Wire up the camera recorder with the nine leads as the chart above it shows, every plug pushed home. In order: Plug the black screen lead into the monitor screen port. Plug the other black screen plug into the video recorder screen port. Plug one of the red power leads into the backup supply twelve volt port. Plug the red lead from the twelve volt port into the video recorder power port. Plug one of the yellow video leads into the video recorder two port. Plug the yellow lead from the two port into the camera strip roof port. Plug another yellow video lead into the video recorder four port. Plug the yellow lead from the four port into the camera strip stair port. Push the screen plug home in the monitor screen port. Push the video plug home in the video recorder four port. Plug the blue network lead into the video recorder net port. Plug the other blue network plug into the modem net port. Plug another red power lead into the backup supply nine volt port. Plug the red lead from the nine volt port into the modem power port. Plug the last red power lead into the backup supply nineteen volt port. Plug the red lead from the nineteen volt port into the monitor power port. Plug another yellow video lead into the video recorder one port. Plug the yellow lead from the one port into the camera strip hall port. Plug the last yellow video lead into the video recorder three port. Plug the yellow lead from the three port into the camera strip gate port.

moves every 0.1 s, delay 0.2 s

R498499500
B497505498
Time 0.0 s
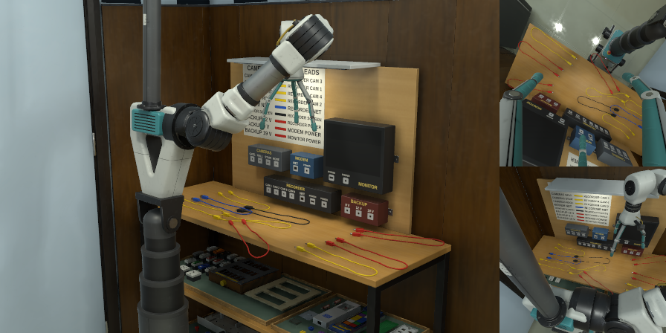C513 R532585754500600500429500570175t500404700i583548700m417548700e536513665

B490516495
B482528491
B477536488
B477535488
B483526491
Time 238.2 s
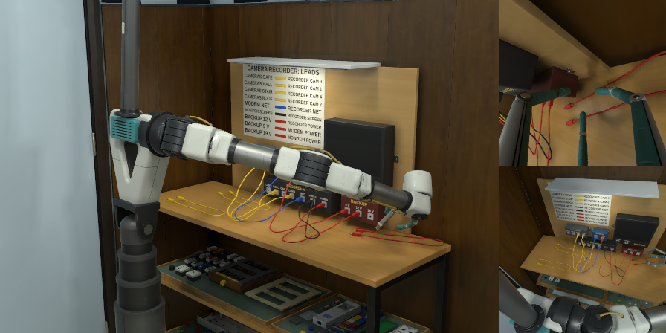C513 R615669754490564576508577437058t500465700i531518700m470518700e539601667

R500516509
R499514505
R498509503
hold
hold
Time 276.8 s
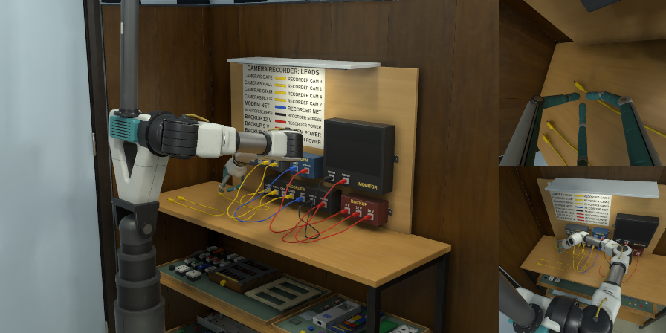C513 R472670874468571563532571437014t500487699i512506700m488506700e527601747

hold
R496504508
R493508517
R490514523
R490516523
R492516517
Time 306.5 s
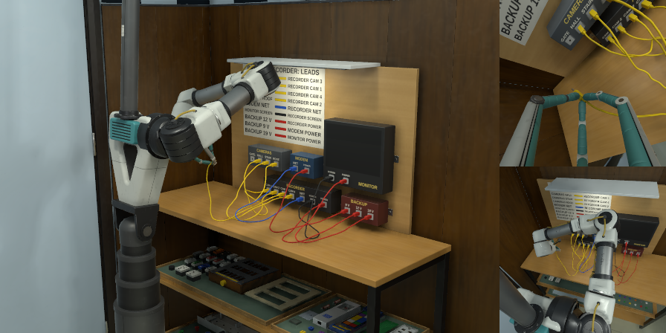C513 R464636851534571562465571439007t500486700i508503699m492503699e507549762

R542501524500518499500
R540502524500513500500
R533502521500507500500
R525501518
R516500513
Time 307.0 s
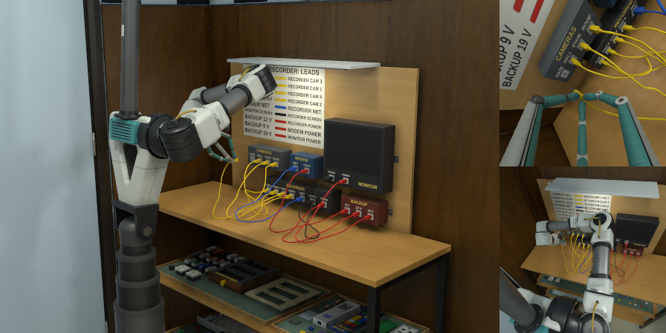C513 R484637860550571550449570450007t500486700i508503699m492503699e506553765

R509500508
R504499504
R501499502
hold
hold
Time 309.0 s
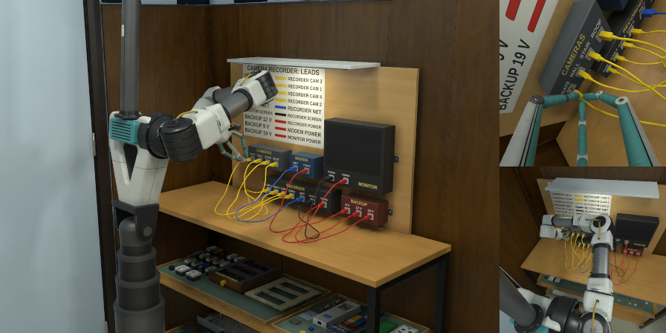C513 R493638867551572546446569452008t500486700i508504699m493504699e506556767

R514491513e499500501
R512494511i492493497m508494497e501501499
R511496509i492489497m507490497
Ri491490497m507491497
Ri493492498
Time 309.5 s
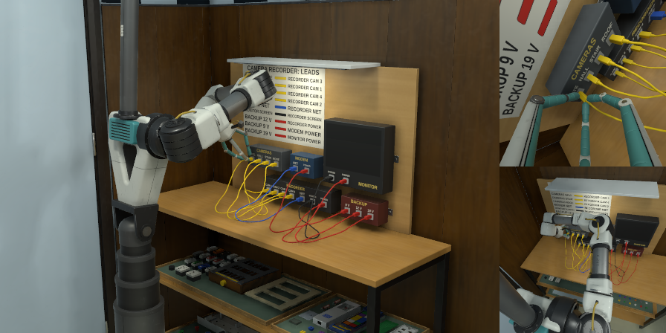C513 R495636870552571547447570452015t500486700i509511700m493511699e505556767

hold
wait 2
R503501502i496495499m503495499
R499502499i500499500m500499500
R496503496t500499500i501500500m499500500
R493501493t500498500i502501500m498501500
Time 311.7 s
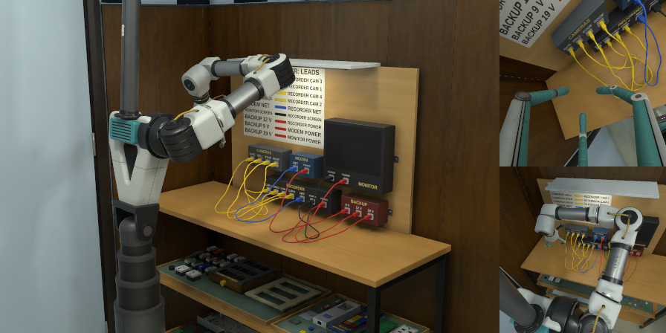C513 R463613836517586549473552419063t500462700i533519699m468519699e518541744

R496493497
hold
hold
R498499500
hold
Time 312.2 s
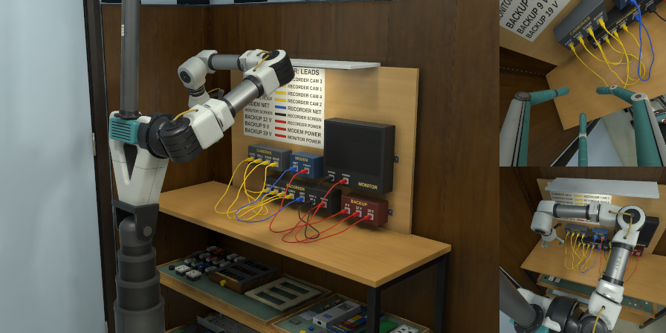C513 R460608832515587548475550417063t500462700i533519699m468519699e518539743

hold
hold
hold
hold
hold
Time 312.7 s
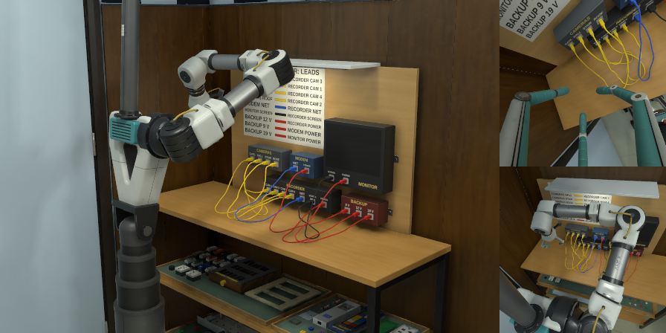C513 R460608832515587548475550417063t500462700i533519699m468519699e518539743

hold
hold
hold
hold
hold
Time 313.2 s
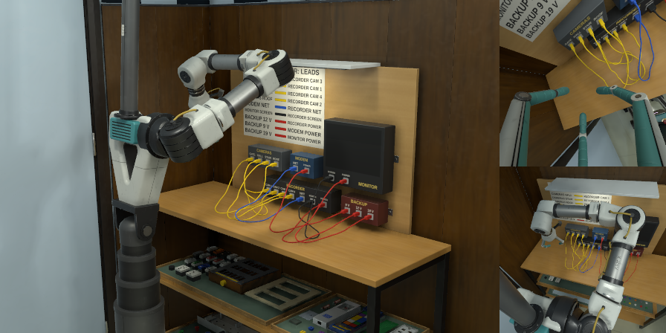C513 R460608832515587548475550417063t500462700i533519699m468519699e518539743

done
